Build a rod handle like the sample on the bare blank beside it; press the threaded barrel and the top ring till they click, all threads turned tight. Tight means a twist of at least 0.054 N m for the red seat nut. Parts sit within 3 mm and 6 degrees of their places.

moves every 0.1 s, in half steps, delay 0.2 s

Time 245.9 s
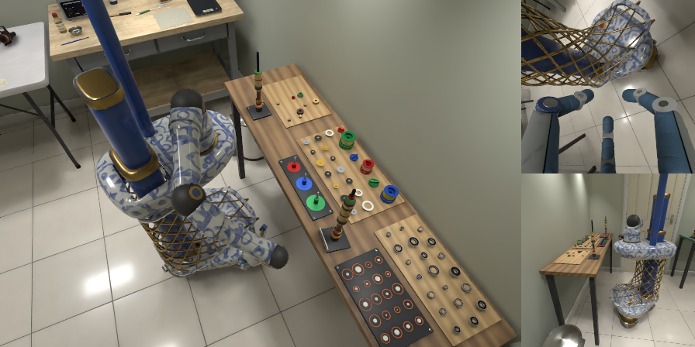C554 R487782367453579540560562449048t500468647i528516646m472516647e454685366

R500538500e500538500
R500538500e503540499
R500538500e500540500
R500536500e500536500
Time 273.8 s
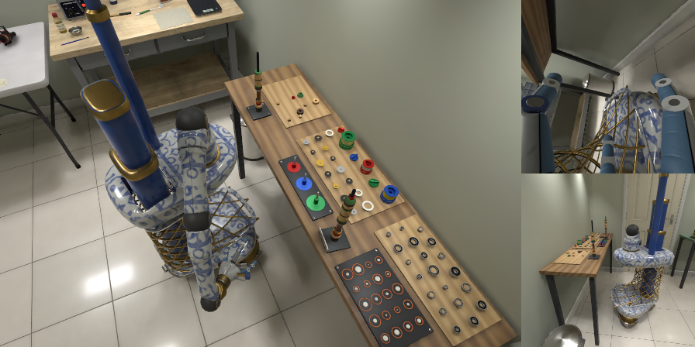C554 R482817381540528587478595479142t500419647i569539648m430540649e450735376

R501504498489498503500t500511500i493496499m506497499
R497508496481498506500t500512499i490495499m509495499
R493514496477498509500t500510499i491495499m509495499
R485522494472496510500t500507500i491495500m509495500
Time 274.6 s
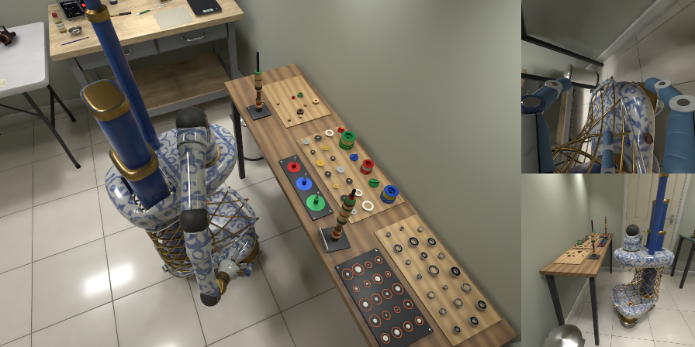C554 R479823380535550579472586458113t500435647i555532647m444532647e451721370

R461550505466496514500t500508500i490494500m510494500
R462552507466496514500t500508500i490494497m510494497
R463550510464496513500t500508500i490494493m510494493
R464548513464494513500t500508500i490494489m511494489
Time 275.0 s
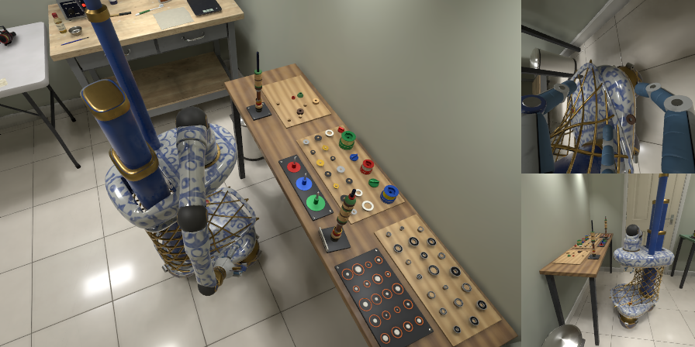C554 R473832380528568567468573440092t500441647i545526647m455526647e452713367

R466548514466494514500t500509499i489494489m511494489
R468548517466496514500t500511494i491495493m508495493
R470546518464496513500t500512490i497498496m503498496
R475542518465496511500t500513488i498499499m502499499
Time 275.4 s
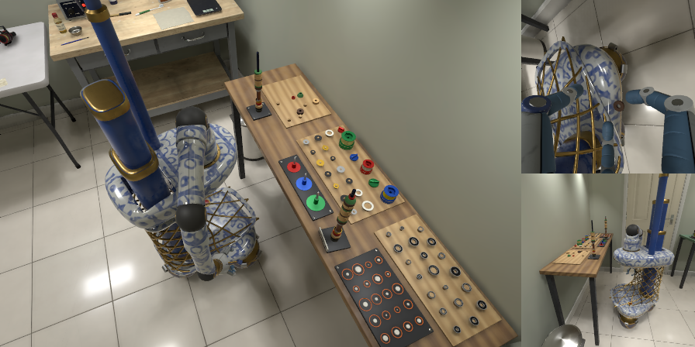C554 R464845382518587547464550421060t500453646i529517636m471517636e451710367

R476538515467496512500t500511492
R480534512467496512500t500504501i495497498m505498498
R482532513468496513500t500494505i499499500m501500500
R486526509474496511500t500497500
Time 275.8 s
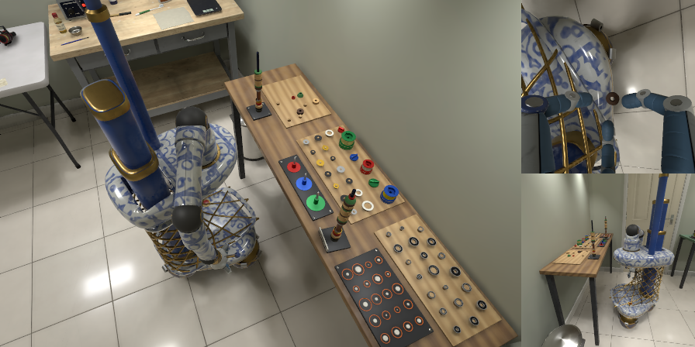C554 R459853385511596527463529412044t500468635i525515633m475514633e448713367

R488520505477496509500t500502495
R493514501484498505500t500506495
R496510503489500503500t500501498i499499499m501499499
Rt500504498i495497498m505497498
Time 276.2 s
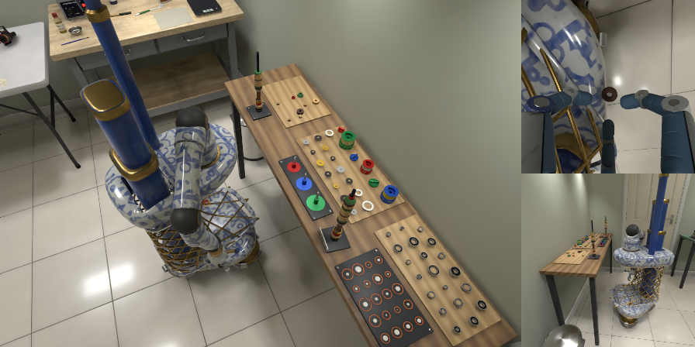C554 R455860386502600505465505407042t500468635i524513632m476514632e445718368

Rt500501500i500501500m499500500
Rm498501501
Ri503502501
R498502499
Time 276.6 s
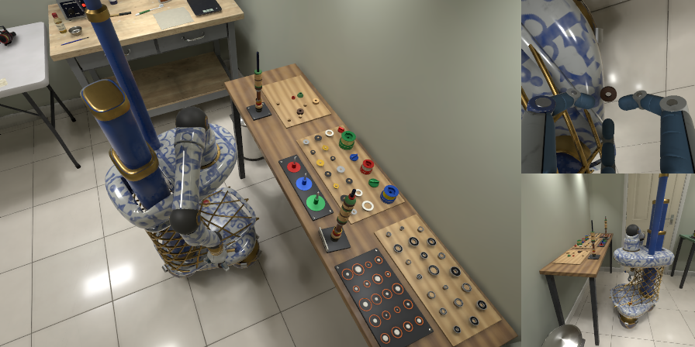C554 R454861387500600500465500406036t500472632i521512631m479513631e444720369

R498518499
R501534498
R501540498
R500536500
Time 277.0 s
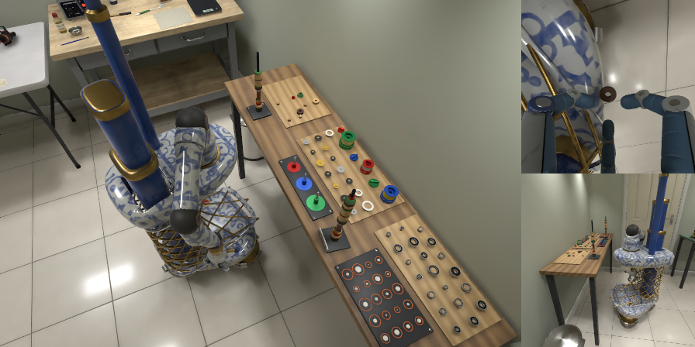C554 R454863386500600500465500407040t500472633i524514632m476514633e444721369

R500524500
R500514500
R500506500
hold
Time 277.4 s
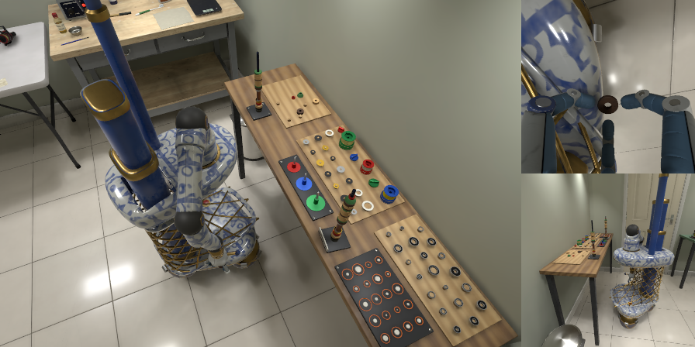C554 R454870386500600501465501406040t500472633i524514632m476514633e446728372

hold
R501494498504500497500
R499488497509500496500
R499480497517502493500
